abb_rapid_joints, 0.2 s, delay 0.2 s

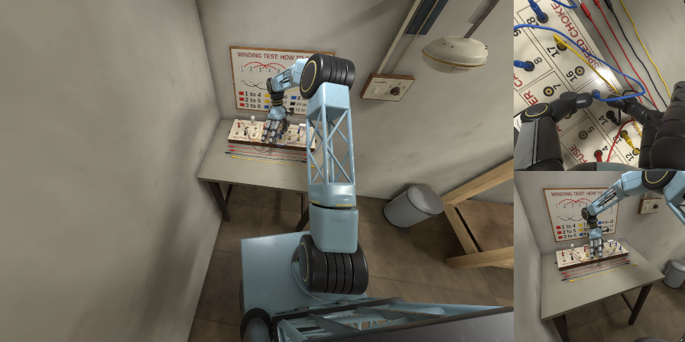R joints 9 54 16 71 -19 79 -119, 790 -41 67, -36 -12 -92, -61 78 14, 21, tips 0 -23 158, 30 123 158, 0 21 160, -30 122 159. Torso joints 445. Base. Camera 13 194 787, 58 -7 -81, -12 -99 0
MoveAbsJ [9.2,54.2,15.5,71.3,-18.8,78.6,-119.2], vmax, fine, tool0;
g_MoveTo 20.8;
Set_thumb [0.0,-22.9,158.4];
Set_index [30.3,123.4,158.1];
Set_middle [0.0,21.2,160.4];
Set_ring [-30.3,122.1,159.4];
Set_torso [445.1];
Set_base [0.0,0.0,0.0];

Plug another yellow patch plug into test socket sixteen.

MoveAbsJ [4.1,46.5,11.0,77.9,-26.0,70.9,-110.2], vmax, fine, tool0;
g_MoveTo 20.1;
Set_thumb [0.0,-23.2,157.9];
Set_index [30.3,124.8,157.0];
Set_middle [0.0,20.3,159.8];
Set_ring [-30.3,124.8,157.3];
Set_base [0.1,0.0,0.0];
